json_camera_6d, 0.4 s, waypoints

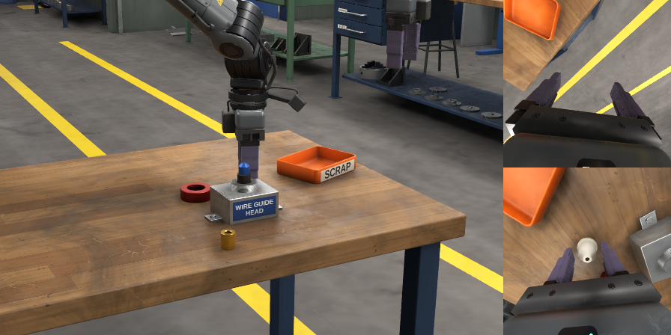R -7 9 1472, -1 95 31, 11 31 -95, 51. L 298 -216 1609, 0 95 31, 46 -27 85, 94. Base. Camera 491, 0 -95 -31
{"right": {"position": [-0.007, 0.009, 1.472], "rotation": [0.994, -0.026, 0.103, 0.106, 0.305, -0.946], "gripper": 0.051}, "left": {"position": [0.298, -0.216, 1.609], "rotation": [-0.888, -0.143, 0.437, 0.460, -0.272, 0.845], "gripper": 0.094}, "base": [0.000, 0.000, 0.000]}

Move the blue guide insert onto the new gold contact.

{"right": {"position": [-0.006, -0.052, 1.435], "rotation": [0.995, -0.027, 0.101, 0.104, 0.306, -0.946], "gripper": 0.033}, "left": {"position": [0.298, -0.216, 1.609], "rotation": [-0.888, -0.143, 0.437, 0.460, -0.272, 0.845], "gripper": 0.094}, "base": [0.000, 0.000, 0.000]}
